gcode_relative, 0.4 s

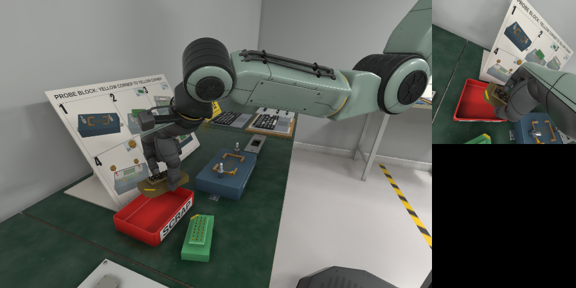R 541 457 94, 0 -1 -100, 99 -14 0, 28, tips 19 24 148, 19 87 150, 8 54 76, -13 52 68. Camera 206 703 353, 56 -72 -40, -78 -62 3

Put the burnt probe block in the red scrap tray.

G91 G1 X2.1 Y19.7 Z-23.0 A0.0 B-0.1 C-2.6 S12.3
